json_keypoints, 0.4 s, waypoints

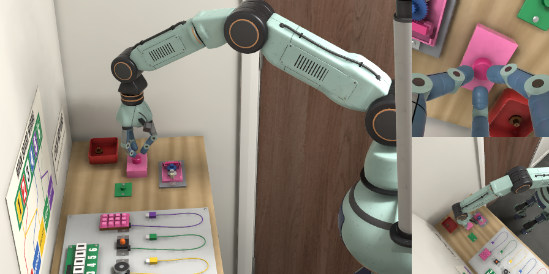R 622 -25 63, -1 -1 -100, 96 29 -1, 16, tips 0 -16 146, 14 8 147, -14 8 147. Base. Camera -68 1396 1050, 28 -81 -52, -95 -32 -1
{"arm": {"points": [623.8, -24.5, 183.4, 604.8, -30.7, 63.7, 639.7, -20.1, 63.1], "thumb": [0.0, -16.3, 146.2], "index": [13.7, 8.5, 147.0], "middle": [-14.2, 8.0, 146.5]}, "base": [0.0, 0.0, 0.000]}

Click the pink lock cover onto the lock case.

{"arm": {"points": [628.2, -24.0, 183.3, 609.7, -30.1, 63.5, 645.0, -19.6, 63.2], "thumb": [0.0, -15.8, 146.2], "index": [13.6, 8.5, 147.0], "middle": [-14.2, 8.4, 146.9]}, "base": [-0.2, -0.2, 0.000]}
